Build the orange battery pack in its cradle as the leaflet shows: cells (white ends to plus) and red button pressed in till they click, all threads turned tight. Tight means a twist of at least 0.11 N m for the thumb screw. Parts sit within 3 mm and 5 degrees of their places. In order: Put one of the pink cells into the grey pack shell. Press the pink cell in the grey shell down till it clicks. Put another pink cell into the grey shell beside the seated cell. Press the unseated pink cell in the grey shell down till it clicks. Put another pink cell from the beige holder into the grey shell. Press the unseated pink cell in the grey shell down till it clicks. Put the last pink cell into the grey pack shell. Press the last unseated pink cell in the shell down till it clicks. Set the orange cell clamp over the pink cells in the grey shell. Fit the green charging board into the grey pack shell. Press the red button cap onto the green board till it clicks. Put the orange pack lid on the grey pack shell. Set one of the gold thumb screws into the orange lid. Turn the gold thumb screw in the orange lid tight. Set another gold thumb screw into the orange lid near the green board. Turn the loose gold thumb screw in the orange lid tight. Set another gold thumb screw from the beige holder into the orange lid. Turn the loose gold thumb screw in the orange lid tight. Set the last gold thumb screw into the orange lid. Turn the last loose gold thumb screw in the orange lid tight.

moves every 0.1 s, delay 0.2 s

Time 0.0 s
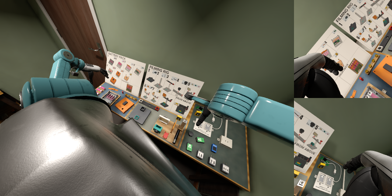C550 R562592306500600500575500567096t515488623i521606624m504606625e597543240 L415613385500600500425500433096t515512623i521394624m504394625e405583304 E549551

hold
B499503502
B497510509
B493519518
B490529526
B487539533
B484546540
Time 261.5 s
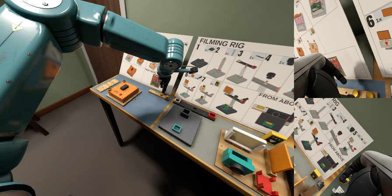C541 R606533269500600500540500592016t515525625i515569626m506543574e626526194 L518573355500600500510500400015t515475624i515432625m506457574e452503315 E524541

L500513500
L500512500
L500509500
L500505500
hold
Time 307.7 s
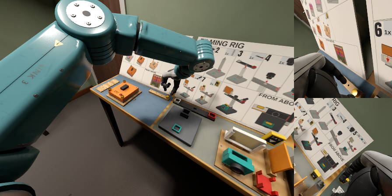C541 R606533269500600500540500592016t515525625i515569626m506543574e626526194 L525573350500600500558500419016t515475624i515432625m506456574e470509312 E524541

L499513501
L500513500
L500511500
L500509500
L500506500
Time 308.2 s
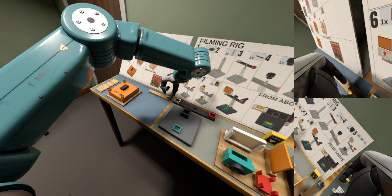C541 R606533269500600500540500592016t515525625i515569626m506543574e626526194 L525578350500600500558500418016t515475624i515432625m506456574e470511313 E524541

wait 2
Lt500498500i500502500
Lt500496500i500504500
Li500504500
Lt500496500i500504500
Lt500496500i500504500
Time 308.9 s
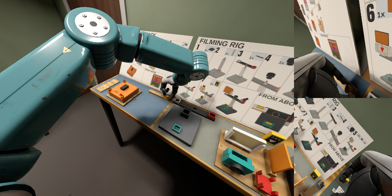C541 R606533269500600500540500592016t515525625i515569626m506543574e626526194 L525580350500600500558500418014t515474624i515432625m506456574e471512314 E524541

Li500504500
Lt499497500i500505500
Lt499496500i500505500
Li500501500
Lt501497499i501503499
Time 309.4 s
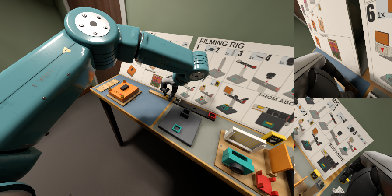C541 R606533269500600500540500592016t515525625i515569626m506543574e626526194 L525580350500600500558500418006t515468624i515439625m506456574e471512314 E524541

Lt501494498i501507498m500500498
Lt502491497i502511496m500500497
Lt501491497
Lt501490497i502510497m500500497
Lt501489497m500500497
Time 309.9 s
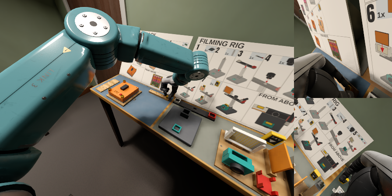C541 R606533269500600500540500592016t515525625i515569626m506543574e626526194 L525580350500600500558500418003t515467624i516441625m506456573e471512314 E524541

Li501509497m500500497
Li501510497m500500497
hold
L500494500m500500497
L500484500
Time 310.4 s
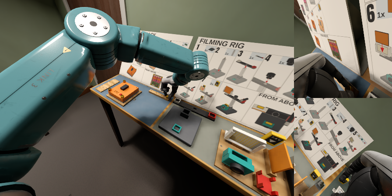C541 R606533269500600500540500592016t515525625i515569626m506543574e626526194 L525580350500600500558500418003t516467624i516441625m506456569e471512314 E524541

L497472501500494500500m500500497
L490463503500484500500e504486492
L476464509500475500500m500499497e498486494
L458475514500469500500e486492502
L444487519500467500500e477496508
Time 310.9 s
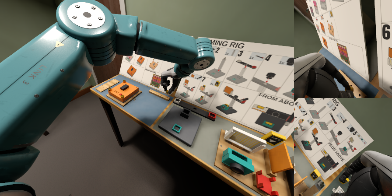C541 R606533269500600500540500592016t515525625i515569626m506543574e626526194 L523570351500600500566500425003t516467624i516441625m506456565e470508312 E524541

L439496521499468501500
L440502520500469501500
L444510518500469500500
L457516514500474500500
L476519508500481501500
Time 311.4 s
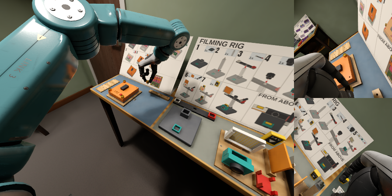C541 R606533269500600500540500592016t515525625i515569626m506543574e626526194 L499563359500600500594500467004t516467624i516441625m506455563e459507316 E524541

L491516503500489501500
hold
L500502500500499500500
hold
hold
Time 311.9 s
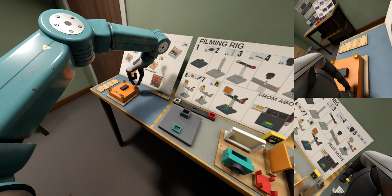C541 R606533269500600500540500592016t515525625i515569626m506543574e626526194 L483571364500600500600500502004t516467624i516441625m506455562e454513319 E524541

hold
L500501499
L501502499
L501504499
L500504500
L500504500
L500504500e502498499
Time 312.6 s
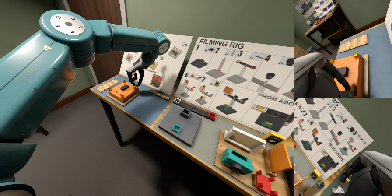C541 R606533269500600500540500592016t515525625i515569626m506543574e626526194 L484571363500600500600500502004t516467624i516441625m506455562e454513319 E524541

L500505500
L500504500
hold
L500500500
hold
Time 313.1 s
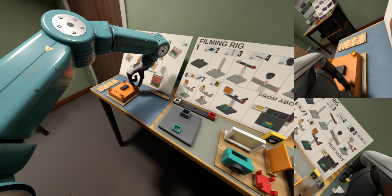C541 R606533269500600500540500592016t515525625i515569626m506543574e626526194 L484573363500600500600500502004t516466624i516441625m506455562e454513319 E524541

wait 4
L499500501500523500500t501492498i501508498
L499500502500546500500t501495499i500505499m500500501
L499500501500556500500t501494498i501506498e458481495
L499501501500556500500t500492498i501507498
L500501501500556500500t500490497i501509497e450499497
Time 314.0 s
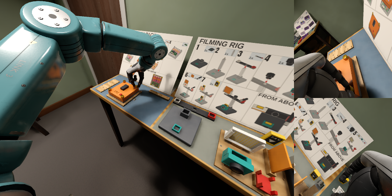C541 R606533269500600500540500592016t515525625i515569626m506543574e626526194 L483573364500600500592500461004t517467624i516441626m506455563e448510319 E524541

L500500500500556500500t500489497i501510497
L501501500499556500500t500488496i502511496
L501501500499556500500t500487496i502513495m500500499
L501501500499556499500t500488496e451517489
L500501500500555499500
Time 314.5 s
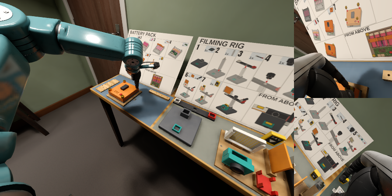C541 R606533269500600500540500592016t515525625i515569626m506543574e626526194 L484573364499600500515500401003t517466624i516441626m507455563e422509316 E524541

L500500499500551500500
L500501500500547500500
L501501500500544500500
L501500500500543500500e499520505
L501500499500544500500e505528510
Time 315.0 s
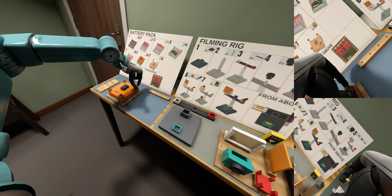C541 R606533269500600500540500592016t515525625i515569626m506543574e626526194 L484574364499600500430500429003t516466624i516441625m507455562e404519312 E524541

L500501499499547500500
L500501499499551500500
L500501499500555500500
L500501499500557500500
L500501498500557500500
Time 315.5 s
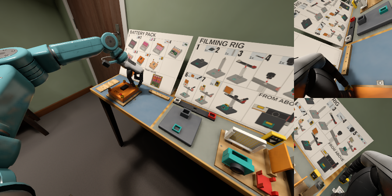C541 R606533269500600500540500592016t515525625i515569626m506543574e626526194 L484573364500600500400500506003t516466624i516441625m507455562e409530317 E524541

L500501498500556501500t500490497i502512496e570498512
L500501498500539501500t500495499i501505499
Lt501500500i500499500
L499501500501498502500t501499499i500498500
L499500500501488502500t501500499i500497500
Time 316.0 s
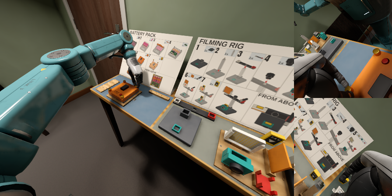C541 R606534269500600500540500592016t515525625i515569626m506543574e626526194 L484574364501600499439501579005t515468624i516442625m507455562e437532325 E524541

L499500501501473501500t501501499i500497500
L500500501501457500500t501502500i499496500e445496491
L499500501500447500500
L499499500500443500500i500497500m500500502
L500499501501445499500t499501500i500498500m500501507
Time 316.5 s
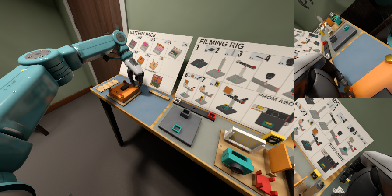C541 R606533269500600500540500592016t515525625i515569626m506543574e626527194 L484574364499600500410499544009t516470624i516437625m507455562e425532323 E524541

L500499501501448498500m500501505e466485482
L500499501501451498500m500501507
L500499500501453499500m500500505
L500499500501455499500m500500505
L500500500500454499500m500500503
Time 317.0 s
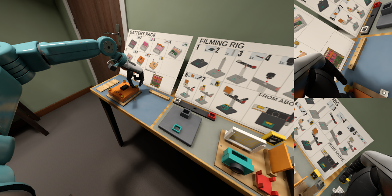C541 R606533269500600500540500592016t515525625i515569626m506543574e626526194 L484574364499600500412499453011t515471624i515434625m507456569e404526314 E524541

L500500500500454499500
L500499501500451500500m500500501
L500500501500447500500e533484511
L500500501501444500500
L500499500501444500500e549486512
